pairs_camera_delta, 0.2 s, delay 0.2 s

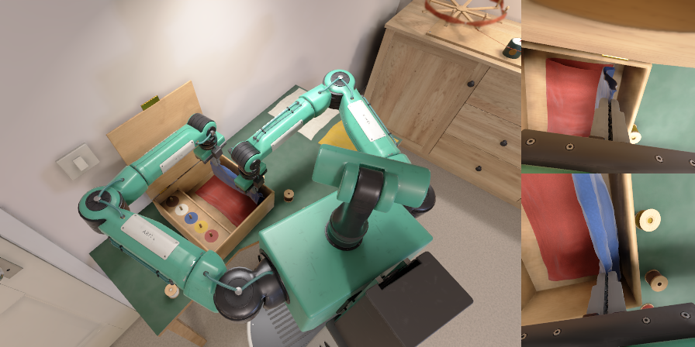R -23 57 1063, 9 51 85, 65 -68 34, 2. L -168 -44 1126, 9 50 86, 65 -69 33, 2. Base. Camera 1019, -2 -58 -82

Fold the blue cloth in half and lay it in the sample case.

R: position x=-19 y=+24 z=-5 rotation rx=+0.5 ry=+0.3 rz=-0.3 grip=-2 | L: position x=-16 y=+21 z=-1 rotation rx=+0.4 ry=+0.3 rz=-0.2 grip=-2 | base forward=+0 left=+0 turn_left=+0.0
